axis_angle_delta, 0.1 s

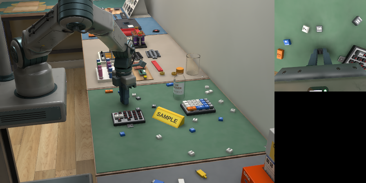R 406 -33 15, -1 0 -100, 41 -91 0, 16. Base. Camera 249 -1245 652, 15 88 -44, 98 -18 -2

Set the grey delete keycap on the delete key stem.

position: 0.0 0.0 1.1; gripper: 1.1
base: 0.0 0.0 0.0
